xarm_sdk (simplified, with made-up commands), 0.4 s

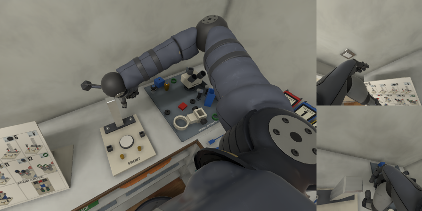R 517 -214 166, 0 0 -100, 72 -69 0, 12, tips 17 28 106, 17 66 108, 6 43 74, -10 41 66, -21 39 60. L 550 200 444, 0 0 -100, -100 0 0, 96, tips 15 12 123, 21 -106 124, 4 -106 125, -13 -107 122, -28 -104 102. Base. Head -40 50. Camera 108 -49 646, 49 -41 -77, -64 -76 0
right.set_servo_cartesian([517.2, -213.7, 166.3, -179.7, 0.0, 46.3])
right.set_gripper_position(102)
right.move_thumb(17.3, 28.1, 106.4)
right.move_index(17.3, 65.8, 108.1)
right.move_middle(6.3, 43.4, 73.9)
right.move_ring(-10.0, 40.7, 65.9)
right.move_little(-21.4, 38.7, 59.7)
left.set_servo_cartesian([549.9, 200.1, 443.5, 180.0, 0.0, -90.0])
left.set_gripper_position(850)
left.move_thumb(15.1, 12.0, 123.1)
left.move_index(21.1, -105.7, 124.2)
left.move_middle(4.0, -106.2, 125.3)
left.move_ring(-12.5, -106.9, 121.6)
left.move_little(-28.1, -104.4, 102.2)
base.move(0.0, 0.0, 0.0)
head.move(-40.1, 50.4)

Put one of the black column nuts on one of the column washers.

right.set_servo_cartesian([517.3, -213.7, 166.7, -179.7, 0.1, 46.4])
right.set_gripper_position(164)
right.move_thumb(17.3, 22.1, 115.4)
right.move_index(15.3, 74.8, 119.1)
right.move_middle(6.3, 43.6, 73.5)
right.move_ring(-10.0, 40.5, 65.5)
right.move_little(-20.7, 38.8, 59.1)
left.set_servo_cartesian([550.1, 200.0, 443.3, 180.0, 0.0, -90.0])
head.move(-40.1, 50.2)
